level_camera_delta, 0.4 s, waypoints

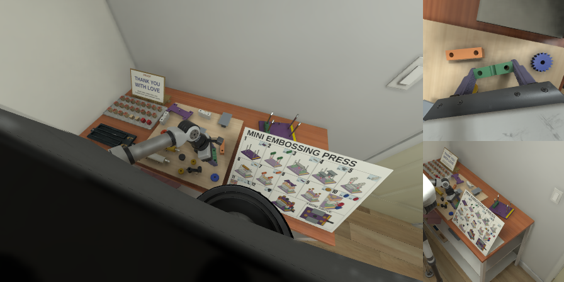R 12 609 323, 42 91 2, 7 0 -100, 75. Base. Head 22 56. Camera 640, 0 83 56, 100 0 0

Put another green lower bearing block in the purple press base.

R509440535500502500487 B500500500
